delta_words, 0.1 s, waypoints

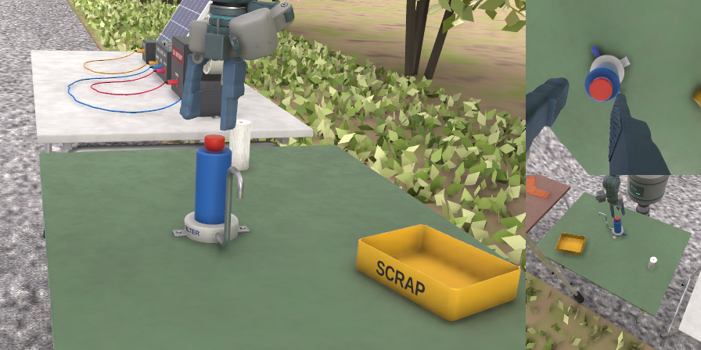R -44 258 1083, -1 100 0, 89 1 -46, 54. Camera 1250, 2 30 95, 100 -6 0

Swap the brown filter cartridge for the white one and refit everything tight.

R left 4 down 29 near 6 cw 26
